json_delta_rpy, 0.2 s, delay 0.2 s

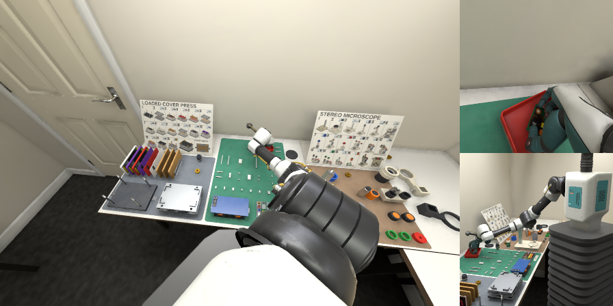R 366 -690 793, 21 0 -98, -4 -100 -1, 25, tips 16 19 107, 16 74 108, 6 45 63, -10 43 56, -22 41 51. Base. Head -47 49. Camera 49 -63 1504, 45 -48 -76, -73 -69 0

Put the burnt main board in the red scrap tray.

{"arm": {"position": {"x": 0.4, "y": 0.2, "z": -4.3}, "grip": 0.10}}
